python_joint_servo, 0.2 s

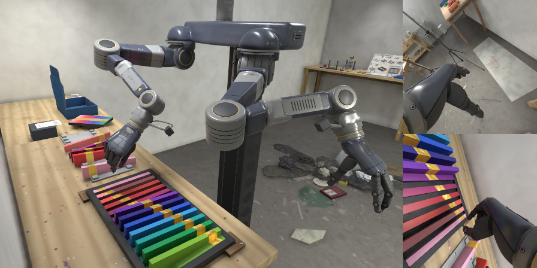R joints 6 91 -116 99 41 -73 74, 476 9 944, 19 -34 -92, 88 48 0, 8, tips 15 30 124, 15 63 125, 6 43 71, -10 41 65, -22 40 58. L joints 32 73 92 121 -42 -84 -63, 90 571 999, 4 -5 -100, -4 -100 4, 96, tips 15 12 123, 21 -106 124, 4 -106 125, -13 -107 122, -28 -104 102. Torso joints 635. Base. Camera 730 743 1371, -59 -71 -38, -78 62 3
right.servo_j([0.101, 1.585, -2.017, 1.721, 0.721, -1.276, 1.292])
right.gripper.move(0.008)
right.move_thumb(0.015, 0.030, 0.124)
right.move_index(0.015, 0.063, 0.125)
right.move_middle(0.006, 0.043, 0.071)
right.move_ring(-0.010, 0.041, 0.065)
right.move_little(-0.022, 0.040, 0.058)
left.servo_j([0.562, 1.269, 1.600, 2.114, -0.739, -1.465, -1.107])
left.gripper.move(0.096)
left.move_thumb(0.015, 0.012, 0.123)
left.move_index(0.021, -0.106, 0.124)
left.move_middle(0.004, -0.106, 0.125)
left.move_ring(-0.013, -0.107, 0.122)
left.move_little(-0.028, -0.104, 0.102)
torso.move(0.635)
base.move(0.000, 0.000, 0.000)

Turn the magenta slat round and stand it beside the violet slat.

right.servo_j([0.141, 1.549, -1.999, 1.697, 0.795, -1.492, 1.484])
right.move_thumb(0.015, 0.031, 0.125)
right.move_middle(0.006, 0.043, 0.073)
right.move_ring(-0.010, 0.040, 0.066)
right.move_little(-0.022, 0.040, 0.059)
left.servo_j([0.559, 1.261, 1.615, 2.112, -0.723, -1.456, -1.109])
torso.move(0.639)
